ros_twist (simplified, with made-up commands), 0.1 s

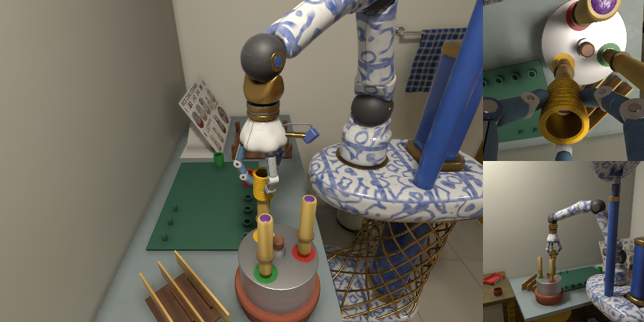R 386 309 338, 0 0 -100, 66 75 0, 35, tips 0 -25 145, 22 13 146, -22 13 146. Camera 396 782 692, 6 -84 -54, -100 -4 -5

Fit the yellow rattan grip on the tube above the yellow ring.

twist: {linear: {x: 0.000, y: -0.009, z: -0.059}, angular: {x: 0.00, y: 0.00, z: 0.00}}
gripper: {position: 0.020}
thumb: {thumb_x: 0.000, thumb_y: -0.004, thumb_z: 0.010}
index: {index_x: 0.011, index_y: -0.009, index_z: -0.005}
middle: {middle_x: 0.007, middle_y: 0.011, middle_z: -0.007}
